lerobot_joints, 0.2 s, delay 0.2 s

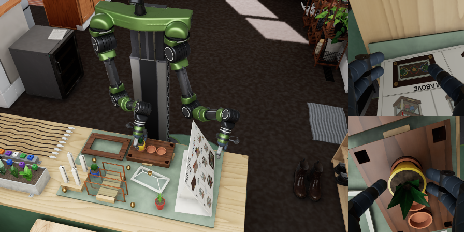R joints -47 13 109 -32 -97 -134, 444 83 912, -2 0 -100, -98 18 2, 55, tips 0 -36 145, 12 36 147, -12 36 147. L joints 51 18 107 36 -103 131, 436 559 948, -1 0 -100, 97 -24 -1, 63, tips 0 41 145, 12 -39 147, -12 -40 147. Torso joints 600. Base. Camera 1598 513 2301, -71 -14 -69, -21 98 1
{"right_j1.pos": -46.5, "right_j2.pos": 13.0, "right_j3.pos": 108.5, "right_j4.pos": -31.9, "right_j5.pos": -96.7, "right_j6.pos": -133.8, "right_grip.pos": 44, "right_thumb_x.pos": 0.0, "right_thumb_y.pos": -36.2, "right_thumb_z.pos": 145.3, "right_index_x.pos": 11.5, "right_index_y.pos": 36.1, "right_index_z.pos": 146.6, "right_middle_x.pos": -11.5, "right_middle_y.pos": 36.3, "right_middle_z.pos": 146.9, "left_j1.pos": 50.8, "left_j2.pos": 18.4, "left_j3.pos": 107.3, "left_j4.pos": 36.3, "left_j5.pos": -103.2, "left_j6.pos": 130.7, "left_grip.pos": 50, "left_thumb_x.pos": 0.0, "left_thumb_y.pos": 40.9, "left_thumb_z.pos": 145.4, "left_index_x.pos": 11.5, "left_index_y.pos": -39.1, "left_index_z.pos": 146.7, "left_middle_x.pos": -11.5, "left_middle_y.pos": -40.1, "left_middle_z.pos": 146.8, "t1.pos": 600.1, "forward.pos": 0.0, "left.pos": 0.0, "turn_left.pos": 0.0}

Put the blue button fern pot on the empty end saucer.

{"right_j1.pos": -46.5, "right_j2.pos": 13.4, "right_j3.pos": 109.1, "right_j4.pos": -31.9, "right_j5.pos": -97.5, "right_j6.pos": -134.3, "right_grip.pos": 48, "right_thumb_x.pos": 0.0, "right_thumb_y.pos": -38.5, "right_thumb_z.pos": 145.3, "right_index_x.pos": 11.5, "right_index_y.pos": 38.6, "right_index_z.pos": 146.5, "right_middle_x.pos": -11.5, "right_middle_y.pos": 37.8, "right_middle_z.pos": 146.8, "left_j1.pos": 50.8, "left_j2.pos": 18.4, "left_j3.pos": 107.3, "left_j4.pos": 36.3, "left_j5.pos": -103.2, "left_j6.pos": 130.7, "left_grip.pos": 50, "left_thumb_x.pos": 0.0, "left_thumb_y.pos": 40.6, "left_thumb_z.pos": 145.4, "left_index_x.pos": 11.5, "left_index_y.pos": -38.8, "left_index_z.pos": 146.8, "left_middle_x.pos": -11.5, "left_middle_y.pos": -39.7, "left_middle_z.pos": 146.8, "t1.pos": 600.1, "forward.pos": 0.0, "left.pos": 0.0, "turn_left.pos": 0.0}
